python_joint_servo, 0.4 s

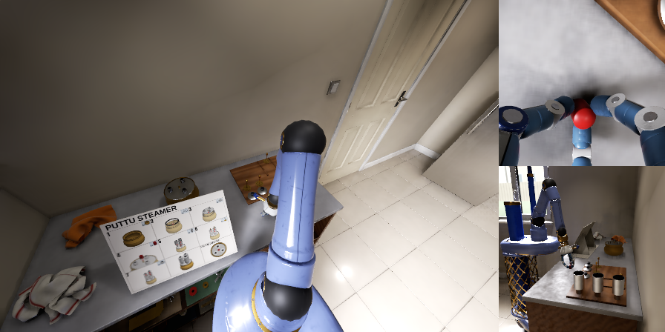R joints 34 34 5 136 7 -9 47, 400 -186 22, 29 -14 -95, 6 -99 16, 18, tips 0 -17 147, 16 9 147, -15 9 148. Torso joints 595. Base. Camera 15 116 786, 66 -31 -68, -42 -91 0
arm.servo_j([0.595, 0.599, 0.085, 2.381, 0.126, -0.159, 0.826])
arm.gripper.move(0.018)
arm.move_thumb(0.000, -0.017, 0.147)
arm.move_index(0.016, 0.009, 0.147)
arm.move_middle(-0.015, 0.009, 0.148)
torso.move(0.595)
base.move(0.000, 0.000, 0.000)

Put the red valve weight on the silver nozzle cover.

arm.servo_j([0.606, 0.582, 0.093, 2.384, 0.113, -0.144, 0.816])
arm.gripper.move(0.001)
arm.move_thumb(0.000, -0.005, 0.141)
arm.move_index(0.001, 0.001, 0.139)
arm.move_middle(0.000, 0.000, 0.138)
